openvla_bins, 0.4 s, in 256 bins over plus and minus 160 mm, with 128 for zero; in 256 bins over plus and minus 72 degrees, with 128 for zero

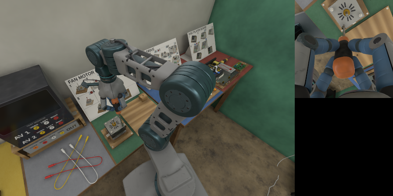R -144 33 604, 0 67 75, 65 -57 51, 28, tips 0 -24 157, 23 0 157, 0 23 157, -23 0 156. Base. Camera 1562, 0 -66 -75

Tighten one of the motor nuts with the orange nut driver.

128 128 128 129 185 192 21 128 128 128 128 128 128 128 128 128 128 128 128 128 128 128
